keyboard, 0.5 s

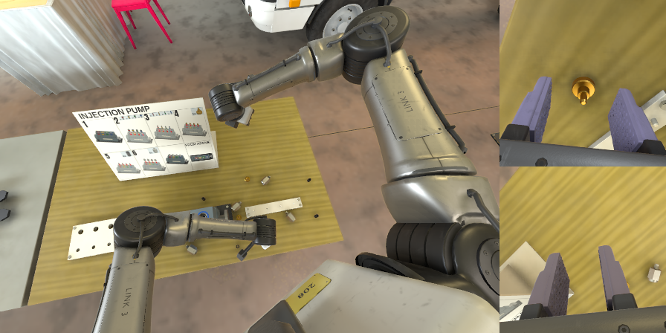R -26 522 403, 21 87 44, 91 0 -42, 33. L 45 758 24, 0 100 0, -56 0 83, 58. Base. Camera 790, 0 93 38, 100 0 0

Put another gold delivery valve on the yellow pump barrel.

L> f7 w1 x58
